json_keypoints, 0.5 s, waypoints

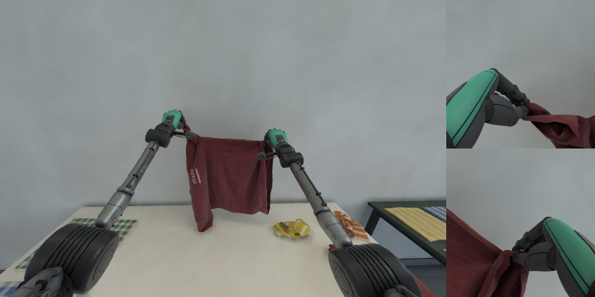R 804 -220 1340, 90 5 -43, 43 3 90, 0, tips 15 42 125, 22 55 127, 2 50 126, -13 47 122, -27 49 109. L 799 192 1422, 90 -5 -43, -43 2 -90, 0, tips 14 -40 124, 23 -52 126, 5 -52 126, -12 -46 122, -27 -48 109. Base. Head 0 20. Camera 94 0 1554, 94 0 -34, 0 -100 0
{"right": {"points": [696.0, -225.4, 1391.4, 800.0, -220.3, 1330.9, 808.5, -219.7, 1348.9], "thumb": [15.4, 42.4, 125.1], "index": [21.7, 54.9, 126.8], "middle": [2.0, 49.6, 126.4], "ring": [-12.9, 46.5, 122.0], "little": [-27.2, 49.2, 109.5]}, "left": {"points": [691.3, 198.0, 1473.9, 794.9, 192.6, 1412.8, 803.6, 192.2, 1430.8], "thumb": [14.1, -40.2, 124.3], "index": [22.8, -52.0, 126.2], "middle": [5.5, -52.1, 126.2], "ring": [-12.4, -46.5, 121.8], "little": [-27.1, -48.4, 109.1]}, "base": [0.0, 0.0, 0.000], "head": [-0.001, 0.351]}

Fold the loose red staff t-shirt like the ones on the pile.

{"right": {"points": [689.5, -226.1, 1318.1, 789.3, -220.3, 1251.0, 799.2, -219.6, 1268.8], "thumb": [19.8, 79.3, 105.1], "index": [19.1, 31.7, 116.3], "middle": [4.5, 38.0, 119.9], "ring": [-12.9, 47.3, 122.0], "little": [-27.5, 49.6, 109.5]}, "left": {"points": [675.2, 198.5, 1401.2, 774.3, 192.7, 1333.1, 784.2, 192.1, 1350.5], "thumb": [19.3, -75.9, 105.5], "index": [18.9, -29.9, 115.7], "middle": [5.0, -39.7, 119.5], "ring": [-12.4, -46.4, 121.8]}, "base": [1.1, 0.0, 0.000]}
